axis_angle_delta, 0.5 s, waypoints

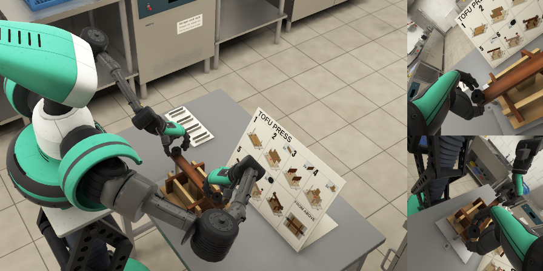R 371 -193 156, 0 0 -100, -37 93 0, 45, tips 15 17 125, 24 76 125, 6 77 125, -10 40 66, -21 39 59. L 372 59 157, 0 0 -100, -100 0 0, 45, tips 15 -17 124, 24 -77 125, 6 -77 125, -10 -40 66, -21 -39 60. Base. Camera -219 -974 1409, 40 59 -70, 83 -56 1

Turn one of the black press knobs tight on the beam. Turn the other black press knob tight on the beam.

right position: 0.2 0.1 0.0; rotation: 0.00 0.00 1.00 55.2; gripper: 4.5; thumb: 0.0 0.0 0.0; index: 0.0 0.0 0.0; middle: 0.0 0.0 0.0; ring: 0.0 0.0 -0.1; little: 0.0 0.0 0.0
left position: -0.1 -0.1 -0.1; rotation: 0.00 0.00 1.00 55.1; gripper: 4.5; thumb: 0.0 0.0 0.0; index: 0.0 -0.1 0.0; middle: 0.0 -0.1 0.0; ring: 0.0 0.0 0.0; little: 0.1 0.0 -0.1
base: 0.0 0.0 0.0
